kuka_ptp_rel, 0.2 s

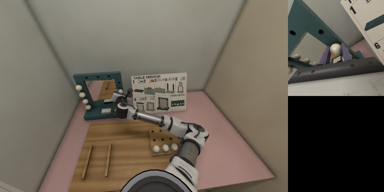R joints 31 67 -94 124 -2 -67 -75, 749 323 204, 85 48 -23, 31 -81 -50, 34. Torso joints 672. Base. Head 15 42. Camera 249 21 671, 72 19 -67, 26 -97 0

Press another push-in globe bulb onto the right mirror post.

PTP_REL {A1 0.35, A2 -0.14, A3 -0.27, A4 0.90, A5 -0.24, A6 -0.58, A7 0.01}
GRIP(0.0)
